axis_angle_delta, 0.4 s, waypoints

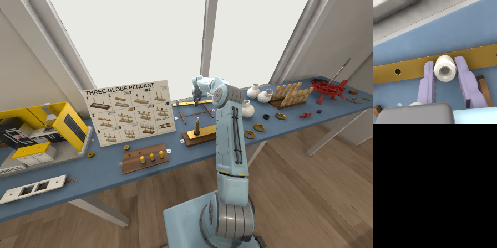R 782 -167 897, 42 -7 -90, -16 -99 0, 26. Base. Camera 19 158 1429, 69 -23 -69, -32 -95 0

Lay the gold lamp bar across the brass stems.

position: -12.2 2.0 10.3; rotation: -0.07 -0.02 1.00 4.2; gripper: 0.8
